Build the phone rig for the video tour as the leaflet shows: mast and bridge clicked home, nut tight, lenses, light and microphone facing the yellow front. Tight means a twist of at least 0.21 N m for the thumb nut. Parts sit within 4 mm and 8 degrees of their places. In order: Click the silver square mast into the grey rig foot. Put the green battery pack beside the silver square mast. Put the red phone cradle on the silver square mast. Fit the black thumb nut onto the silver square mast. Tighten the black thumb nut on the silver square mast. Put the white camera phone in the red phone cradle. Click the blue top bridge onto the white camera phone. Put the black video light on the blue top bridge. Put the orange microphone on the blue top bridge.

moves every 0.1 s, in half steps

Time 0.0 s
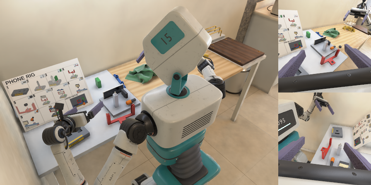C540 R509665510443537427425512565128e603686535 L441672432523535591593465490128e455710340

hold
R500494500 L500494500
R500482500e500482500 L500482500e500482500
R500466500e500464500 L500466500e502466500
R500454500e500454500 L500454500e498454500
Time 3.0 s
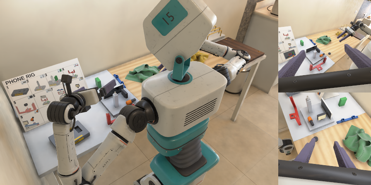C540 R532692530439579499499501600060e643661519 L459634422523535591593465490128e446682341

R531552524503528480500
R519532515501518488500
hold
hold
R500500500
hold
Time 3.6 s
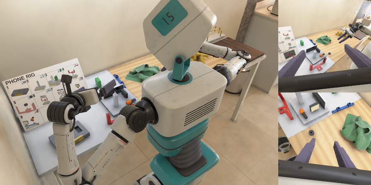C540 R535697533445584505510500599060e644661519 L459634422523535591593465490128e446682341

B500500506
B500500517
B500500529
B500500541
R498500500 B500500551
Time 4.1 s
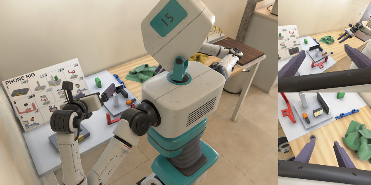C540 R524697530445584500500500600060e635661526 L459634413514535593594465499128e453682332

L500500498 B500500559
B500500566
B500500572
R498498498 B500500576
B500500577
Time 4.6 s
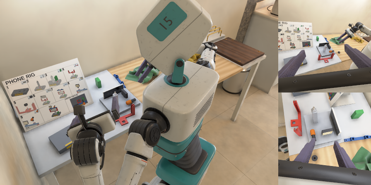C540 R494697519447584485474500596060e604661544 L463634389489535593591465524128e477683310

R500500500 B500500577
B500500574
B500500570
B500500564
B500500556
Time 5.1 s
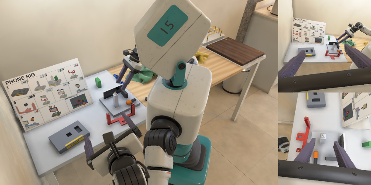C540 R471697502453584473451500587060e568661554 L472634368467535588582465545128e509683295

B500500546
B500500536
R502500502 B500500525
B500500513
L498500502
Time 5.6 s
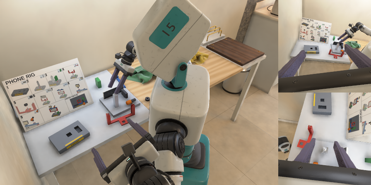C540 R461697492456584468441500581060e551661555 L479634359456535583576465555128e524683290

hold
hold
hold
R502502502
R509514515
R515528525500502500500
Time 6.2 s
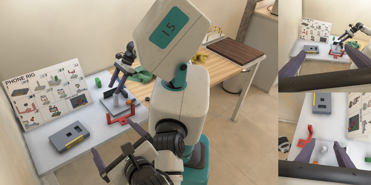C540 R462699494456584468441500581060e554660555 L478634359457535583576465555128e524682290

R507548516
R494564502500504500500
R488570493
R488566491502502500500
R490558495502502500500
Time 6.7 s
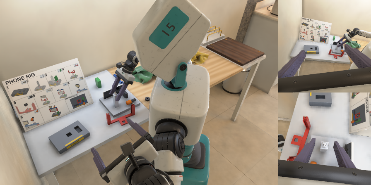C540 R461715495455584469443500582060e556663554 L478634359457535583576465555128e524682290

R492548496
R494536496
R496528496
hold
R500504500
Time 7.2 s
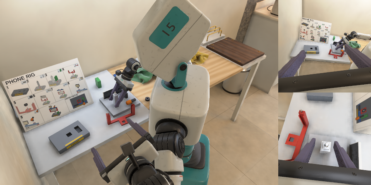C540 R460724493455584469443500582060e554666554 L478634359457535583576465555128e524682290

hold
R500500502500500500460
R500500502500500500460
R500500500500500500460
hold
R500500500500500500460
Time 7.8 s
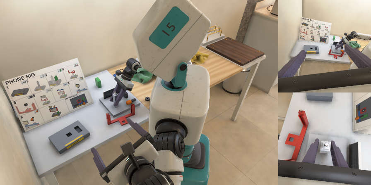C540 R460724494455584469443500582026e554666554 L478634359457535583576465555128e524682290

R500500500500500500474
hold
hold
hold
hold
R500474500
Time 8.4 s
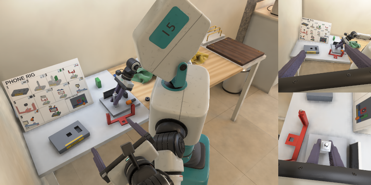C540 R460724494455584469443500582024e554666554 L478634359457535583576465555128e524682290

R498446498
R485426485
R470424468500496498500
R451440449500494498500
R435458437
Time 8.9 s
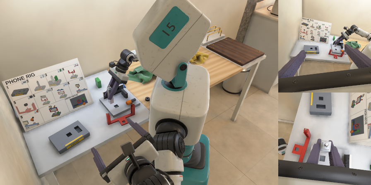C540 R452706486457584468441500581024e541669552 L478634359457535583576465555128e524682290

R430472428500496502500e386524462
R428480426500496502500e392514456
R426486426500496502500
R426490426500496502500
R426494424498494502500
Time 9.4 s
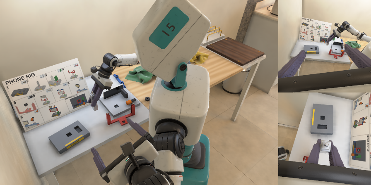C540 R432702465458584467438500578024e512673539 L478634359456535583576465555128e524682290

R426496424
R426500426500496502500
R426504428500496502500
R428510428500496502500
R428514428500496504500
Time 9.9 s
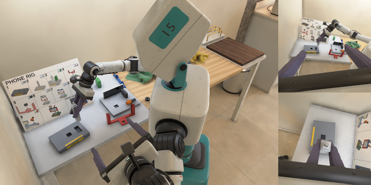C540 R412704445460585465434500575024e492672520 L478634359456535583576465555128e524682290

R433528434498496504500
R443540447498496502500
R464546466
R483546485500498502500
R494530498
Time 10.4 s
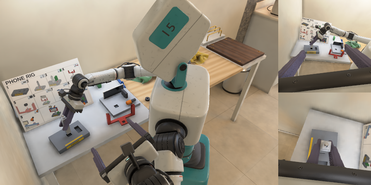C540 R402714435460584463432500573024e485674506 L478634359457535583576465555128e524682290

hold
hold
hold
R502506500
R504514500
R504514500
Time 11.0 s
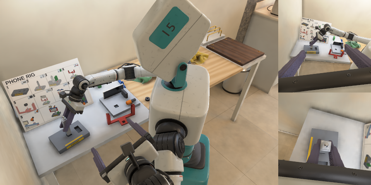C540 R402716435460584463432500573024e486676506 L478634359457535583576465555128e524682290

R502510500
R500510500
R500512502
R500516500
R500520500
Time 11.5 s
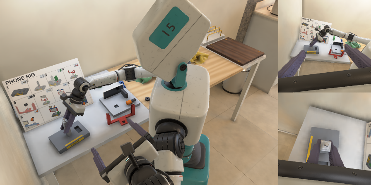C540 R402719435460584463432500573024e487677506 L478634359457535583576465555128e524682290

R500514500
hold
hold
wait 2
R500506500
R500514500
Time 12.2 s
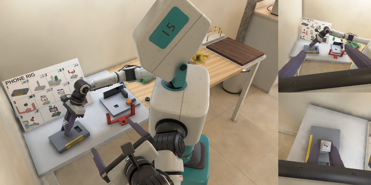C540 R402722435460584463432500573024e487678506 L478634359457535583576465555128e524682290

R500520500
R502526500
R502534502
R500540502
R502540502500500498500
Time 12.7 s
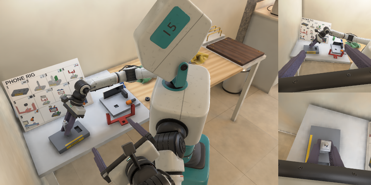C540 R402722435459583463432500573024e487679506 L479634359456535583576466555128e524682290

hold
hold
R502524502
R502508502
R502500502
R502494502
